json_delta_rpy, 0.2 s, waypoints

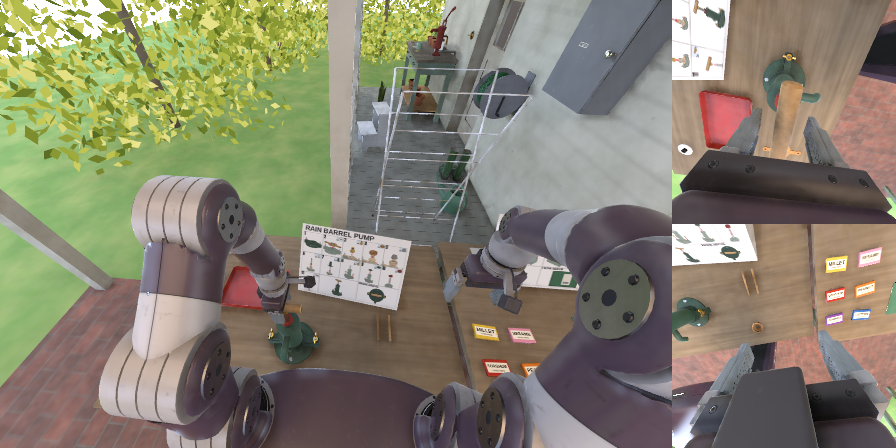R 312 -277 443, 0 0 -100, 0 -100 0, 94. L 315 187 285, 0 0 -100, -100 1 0, 60. Base. Camera 22 7 953, 69 6 -72, 9 -100 0

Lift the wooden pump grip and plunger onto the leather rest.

{"right": {"position": {"x": 0.1, "y": 0.1, "z": 0.0}}, "left": {"position": {"x": -0.2, "y": 0.1, "z": 0.2}, "rotation": {"roll": 0.0, "pitch": -0.3, "yaw": 0.0}}, "base": {"forward": 0.1, "left": 0.0, "turn_left": 0.0}}
